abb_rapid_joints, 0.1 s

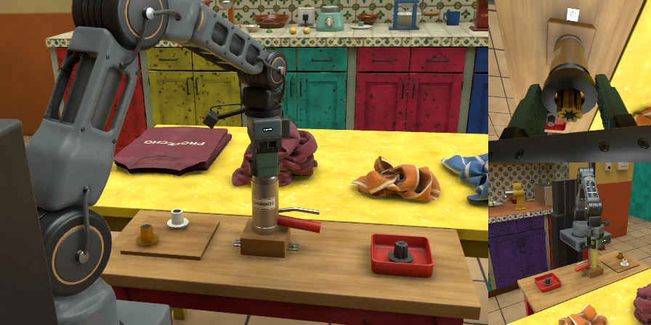R joints 26 23 96 0 61 -135, 482 -206 181, 1 0 -100, 95 32 1, 57. Torso joints 460. Base. Camera -501 -379 564, 91 20 -35, 20 -98 -3
MoveAbsJ [26.1,22.8,95.8,0.2,60.8,-134.8], vmax, fine, tool0;
g_MoveTo 57.5;
Set_torso [460.0];
Set_base [0.0,0.0,0.0];

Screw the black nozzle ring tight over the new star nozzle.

MoveAbsJ [26.0,22.9,95.9,-0.1,60.6,-111.6], vmax, fine, tool0;
g_MoveTo 45.9;
